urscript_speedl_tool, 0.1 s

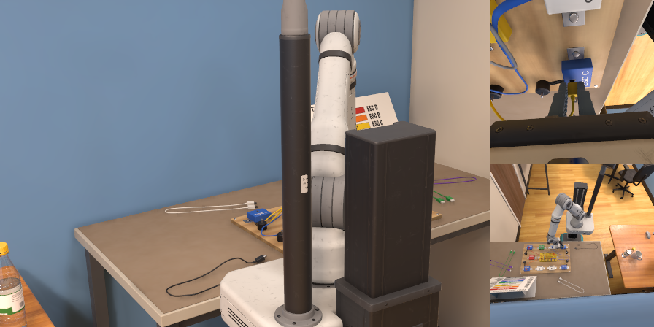R 145 695 1663, -45 85 -28, 52 0 -85, 14. Base. Camera 1576, -1 29 96, 100 3 0

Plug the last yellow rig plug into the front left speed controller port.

speedl(in_tool([0.011, -0.006, 0.010, 0.00, 0.00, 0.00]), a=5)
rq_move(254)
set_base([0.000, 0.000, 0.00])
